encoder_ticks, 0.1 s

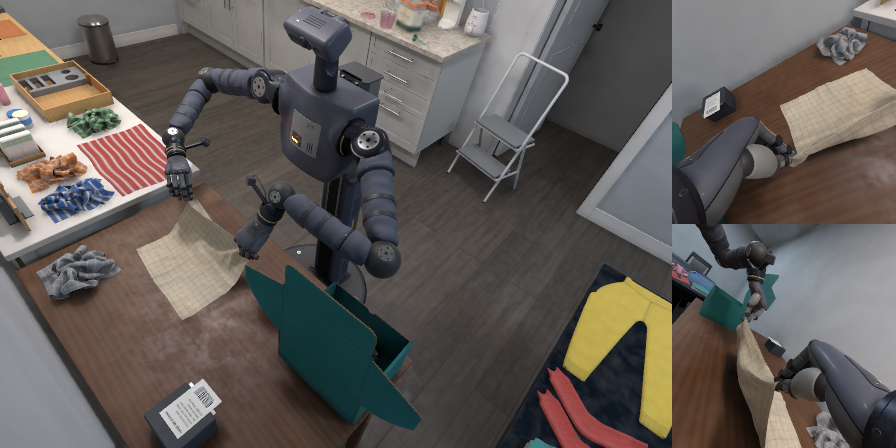R joints 15 73 -37 116 145 -29 -85, 443 -187 150, 26 56 -79, 34 71 62, 0, tips 15 43 125, 21 52 126, 5 47 126, -13 47 122, -28 49 110. L joints 61 49 -70 133 47 -86 84, 432 114 150, -13 -21 -97, -99 -4 14, 0, tips 15 -48 124, 25 -50 126, 3 -48 125, -13 -47 121, -27 -49 109. Torso joints 705. Base. Camera 868 768 1057, -55 -44 -71, -70 71 11
2219,2882,1629,3366,3695,1723,1077,0,15,43,125,21,52,126,5,47,126,-13,47,122,-28,49,110,2739,2607,1254,3560,2583,1074,3009,0,15,-48,124,25,-50,126,3,-48,125,-13,-47,121,-27,-49,109,705,0,0,2048

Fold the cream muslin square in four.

2217,2883,1630,3366,3696,1724,1075,0,18,70,114,20,35,119,5,41,122,-13,48,122,-27,49,109,2739,2606,1253,3560,2582,1072,3010,0,18,-68,114,20,-37,120,5,-42,122,-13,-47,121,-27,-49,109,705,0,0,2048
